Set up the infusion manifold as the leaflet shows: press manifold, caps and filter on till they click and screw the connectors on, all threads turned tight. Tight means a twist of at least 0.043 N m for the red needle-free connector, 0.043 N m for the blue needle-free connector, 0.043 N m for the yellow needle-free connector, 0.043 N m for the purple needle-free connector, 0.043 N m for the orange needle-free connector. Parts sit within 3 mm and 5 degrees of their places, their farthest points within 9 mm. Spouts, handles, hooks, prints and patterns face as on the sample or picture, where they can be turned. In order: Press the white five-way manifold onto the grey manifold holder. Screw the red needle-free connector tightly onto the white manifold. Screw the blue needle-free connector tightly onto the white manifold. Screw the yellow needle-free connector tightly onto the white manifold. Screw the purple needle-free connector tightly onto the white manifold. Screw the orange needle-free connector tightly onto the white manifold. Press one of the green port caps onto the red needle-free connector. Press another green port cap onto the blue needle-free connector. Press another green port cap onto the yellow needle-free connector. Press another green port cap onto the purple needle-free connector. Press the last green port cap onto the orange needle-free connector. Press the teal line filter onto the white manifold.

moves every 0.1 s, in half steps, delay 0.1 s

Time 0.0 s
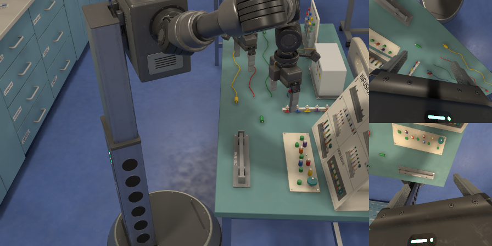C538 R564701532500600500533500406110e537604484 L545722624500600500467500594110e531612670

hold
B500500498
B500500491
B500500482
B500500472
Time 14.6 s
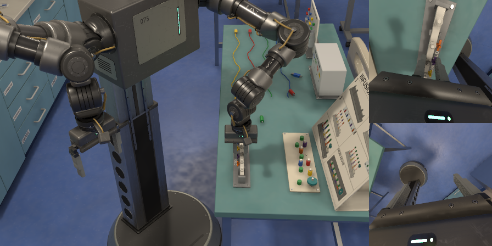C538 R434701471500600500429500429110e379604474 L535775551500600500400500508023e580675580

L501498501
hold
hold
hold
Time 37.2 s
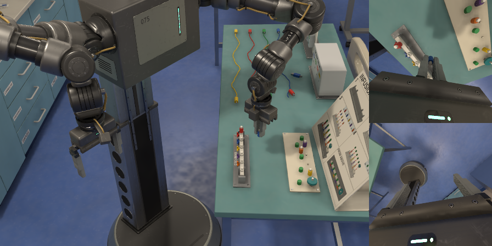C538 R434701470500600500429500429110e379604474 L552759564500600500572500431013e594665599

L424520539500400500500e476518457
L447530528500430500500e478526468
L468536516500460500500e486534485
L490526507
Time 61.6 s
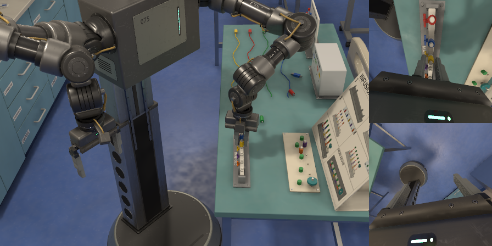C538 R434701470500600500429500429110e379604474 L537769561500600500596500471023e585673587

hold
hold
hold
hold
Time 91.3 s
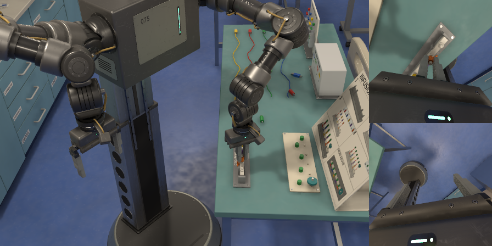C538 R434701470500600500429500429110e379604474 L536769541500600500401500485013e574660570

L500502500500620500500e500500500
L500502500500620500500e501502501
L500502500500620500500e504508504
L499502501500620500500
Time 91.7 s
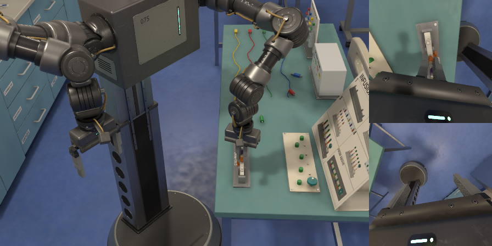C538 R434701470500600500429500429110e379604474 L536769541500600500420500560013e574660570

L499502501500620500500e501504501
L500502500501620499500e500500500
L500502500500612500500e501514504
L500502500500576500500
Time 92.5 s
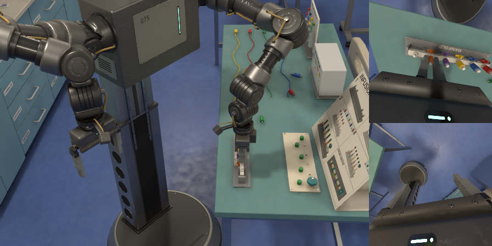C538 R434701470500600500429500429110e379603473 L536769541500600500512500599013e574661570

L500500500500500500500
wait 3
L500500500500500500510
L500500500500500500509
hold
hold
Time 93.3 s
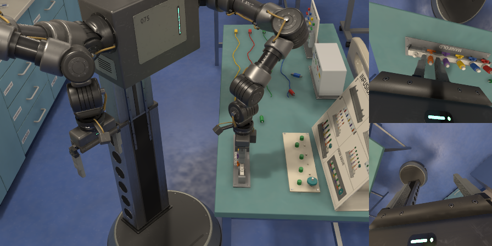C538 R434701470500600500429500429110e379603474 L536769541500600500512500599022e574661570

L500500500500482500500
L500500500500444500500
L499500501500408500500
L500500503500390500500
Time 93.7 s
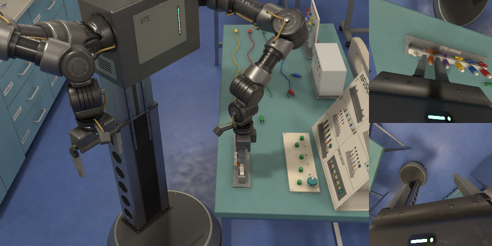C538 R434701470500600500429500429110e379603474 L536769541500600500489500599022e575663571

L500500500499386499500
L500500500499386499500
L500500500500386500500
L500500500500384500500
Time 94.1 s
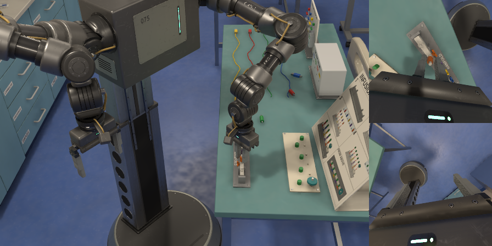C538 R434701470500600500429500429110e379603474 L536769541500600500424500565022e576669574

L500500500500386500500e503520509
L501502501500386500500
L501500501500386500500
L500500500500386500500e500514506
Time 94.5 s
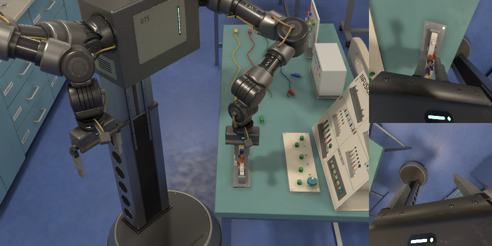C538 R434701470500600500429500429110e379603474 L536769541500600500400500503022e577672576

L500500500500386500500e497500497
L499500499500386500500
L499500501500384500500e497500497
L500498500500386500500e499498499
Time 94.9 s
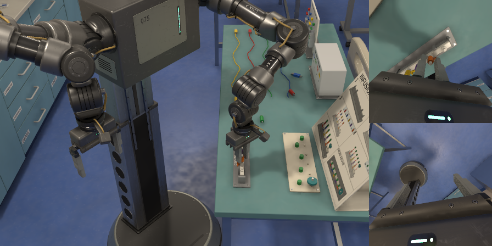C538 R434701470500600500429500429110e379603474 L536769541500600500433500426022e577674577

L500500500500384500500
L500500500500384500500e497500497
L499500501500386500500
L500500500501386499500e499494496
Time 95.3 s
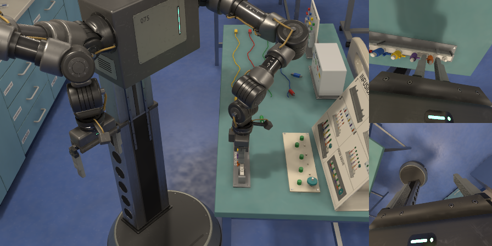C538 R434701470500600500429500429110e379603473 L536769541500600500494500400022e577674577

L499500501500386500500e500494497
L501500501500386500500
L500500500500386500500e500498500
L500500500500384500500e500500500
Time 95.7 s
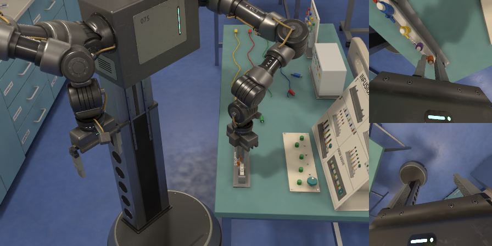C538 R434701470500600500429500429110e379603474 L536769541500600500564500423022e577674576

L500498500500402500500
L499500501500440500500
hold
hold
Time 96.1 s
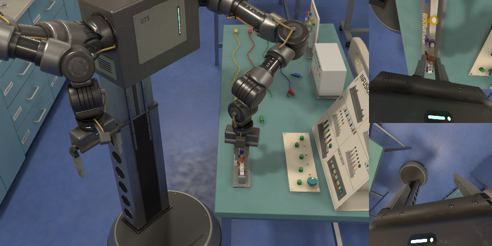C538 R434701470500600500429500429110e379603474 L536769541500600500598500478022e577675577

L500500500500500500478
hold
hold
hold
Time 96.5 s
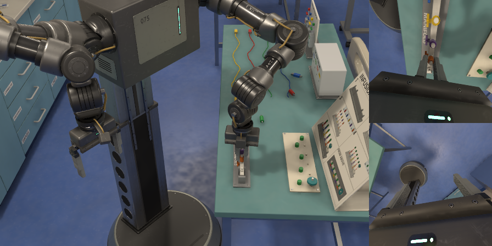C538 R434701470500600500429500429110e379603473 L536769541500600500598500479013e577675577

L499500501500518500500
L499500501500560500500
L499500501501600501500e499476490
L499500501501618501500
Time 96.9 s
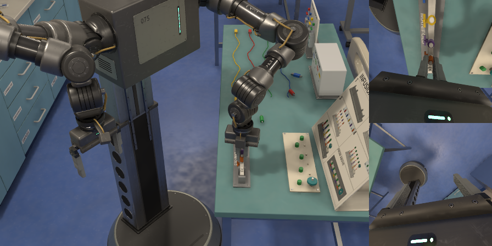C538 R434701470500600500429500429110e379603473 L536769541501600500593499464013e577674577

L499500501500624500500
L499500501500624500500e496470487
L499500501501622501500
L499500501501622501500
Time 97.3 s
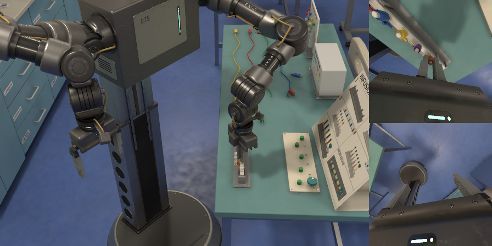C538 R434701470500600500429500429110e379603474 L536769541500600500528500404013e576667573

L499500501500622500500
L499500501500624500500e491468484
L499500501500624500500
L499500501500622500500e492478488
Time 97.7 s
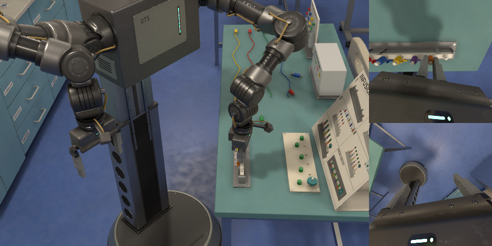C538 R434701470500600500429500429110e379603473 L536769541500600500449500414013e574662570

L499500501500624500500e494494494
L499500501500622500500e500500500
L499500501500622500500e499500499
L497500500500622500500e501504501
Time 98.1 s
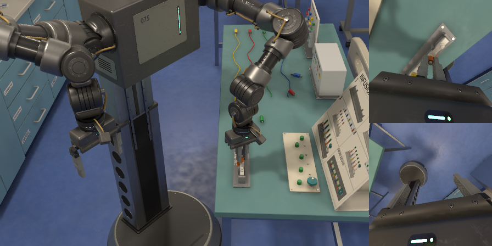C538 R434701470500600500429500429110e379603473 L536769541500600500402500479013e574661570

L497500500500624500500e501502501
L497500500500624500500e496496496
L497500500500624500500e499500499
L497500500500624500500e500500500
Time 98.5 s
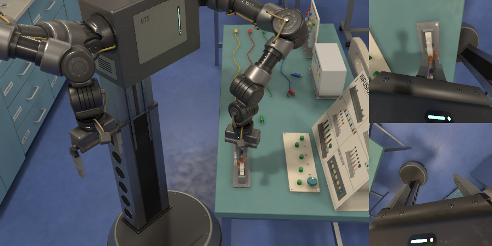C538 R434701470500600500429500429110e379603474 L536769541500600500418500558013e573660570

L497500500500622500500e504506504
L497500500500614500500
L497500500500598500500e503504503
L497500500500578500500e504506504
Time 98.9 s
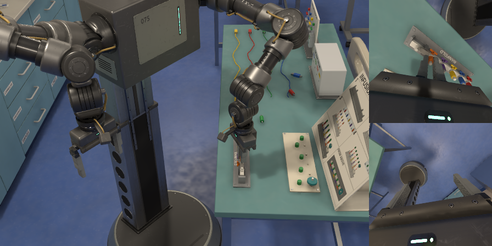C538 R434701470500600500429500429110e379603474 L536769541500600500483500599013e573661569

L497500500500556500500
L497500500500530500500
hold
hold
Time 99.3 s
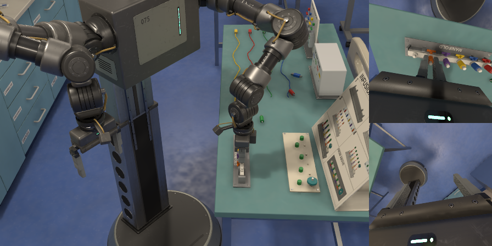C538 R434701470500600500429500429110e379604474 L536769541500600500516500599013e574661570

L497500500500500500512
hold
hold
hold
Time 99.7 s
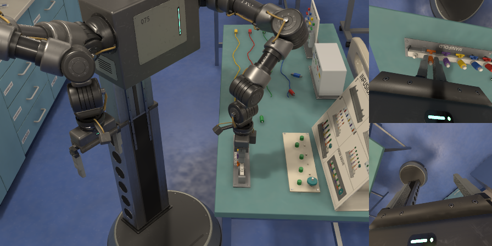C538 R434701470500600500429500429110e379604474 L536769541500600500517499599025e573661569

L500498500
L501482501
L504464502
L520454509500496500500
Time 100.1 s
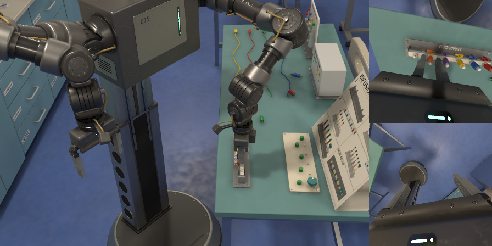C538 R434701470500600500429500429110e379604474 L536767541500600500517500599025e573660570

L540456522500492500500
L568468537500482500500
L591482549500474500500
L605494555500468500500
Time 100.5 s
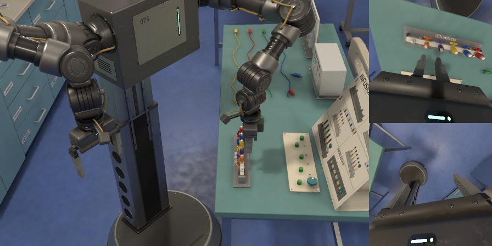C538 R434701470500600500429500429110e379604474 L547759547500600500506500600025e583653579

L606500557500468500500
L605500558500468500500
Re501500499 L602500555500468500500e551508600
L602506555500468500500e544518599
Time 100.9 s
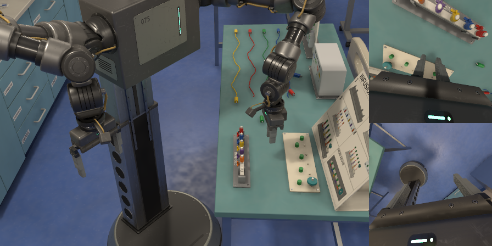C538 R434701470500600500429500429110e379604474 L567759558500600500485500599025e594652598

L602514555500468500500
L596530552500470500500
L585544546500472500500
L559552533501480499500
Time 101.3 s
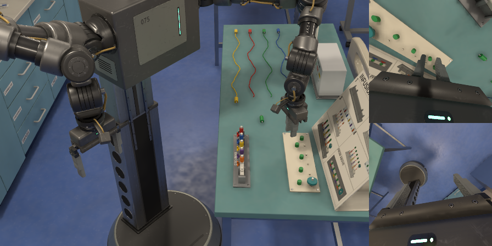C538 R434701471500600500429500429110e379604474 L586765568500600500465500594025e600657613

L529548516
L510532505499496499500
hold
hold
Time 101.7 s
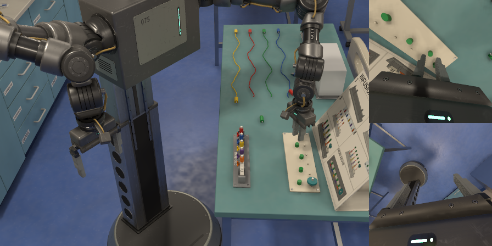C538 R434701470500600500429500429110e379604474 L590771570500600500460500592025e600661615

hold
hold
L500520500
L499540499
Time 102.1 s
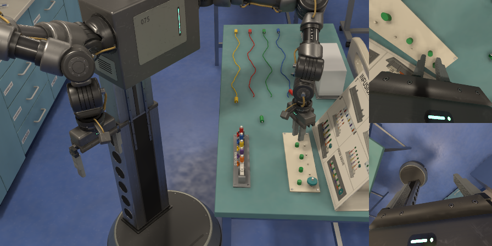C538 R434701471500600500429500429110e379604474 L590771570500600500460500592025e600661615

L499550499
L501542499
L501528501
L499516501
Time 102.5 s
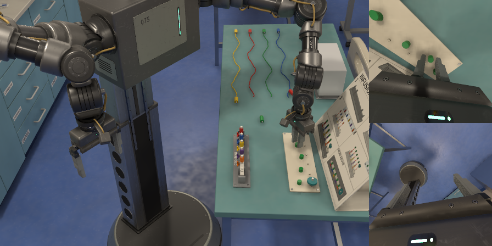C538 R434701470500600500429500429110e379604474 L590780570500600500460500592025e599667613

hold
L500500500
L500500500500500500475
hold
L500500500
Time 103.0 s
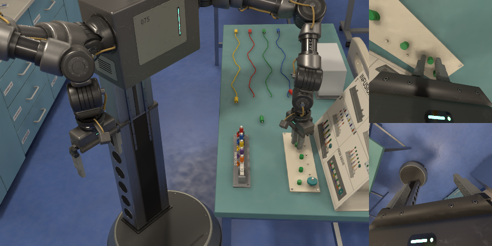C538 R434701470500600500429500429110e379604474 L590781570500600500460500592022e599669613

hold
L500494500
L500474500
L499450501
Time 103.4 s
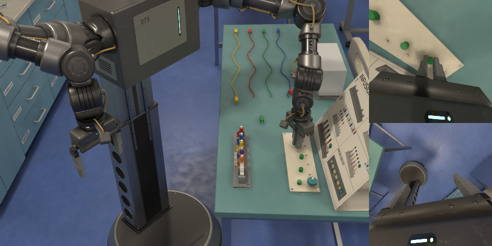C538 R434701470500600500429500429110e379604474 L590781570500600500460500592014e599668613

L487420504
L469404508e510430513
L439412511
L410438519
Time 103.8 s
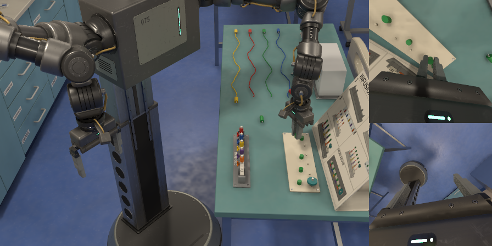C538 R434701470500600500429500429110e379604474 L588768570500600499460501592014e601659616

L390468524
L385486524
L383496525
L382500524
